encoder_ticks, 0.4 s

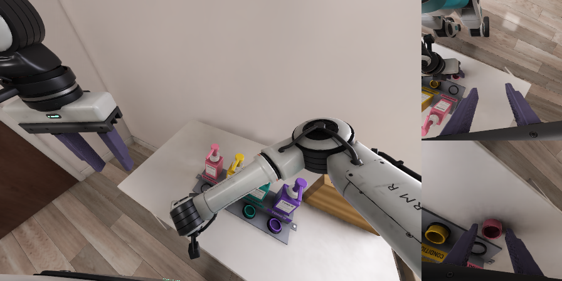R joints 83 -8 -120 104 -128 75 -59, 354 76 24, 42 3 -91, -7 100 0, 56. L joints 101 63 -71 128 112 -108 77, 320 250 318, 0 0 -100, -13 99 0, 56. Torso joints 395. Base. Camera 151 8 586, 71 7 -70, 10 -100 0
2996,1957,688,3231,590,2907,1380,56,3193,2764,1236,3507,3321,816,2927,56,395,0,0,2048

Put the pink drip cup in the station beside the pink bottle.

2995,1955,686,3231,587,2910,1383,36,3193,2764,1236,3507,3321,816,2927,56,395,0,0,2048
